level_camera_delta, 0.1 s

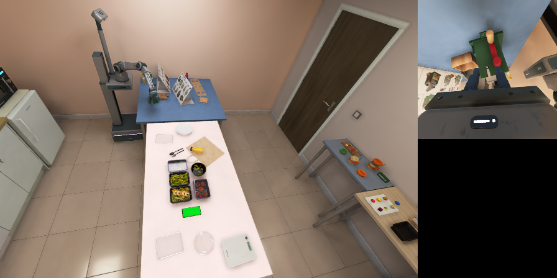R -521 1281 1886, -21 67 72, -98 -18 -12, 36. Base. Camera 1430, 9 72 69, 99 -13 0

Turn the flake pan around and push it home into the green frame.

R521497509487508511500
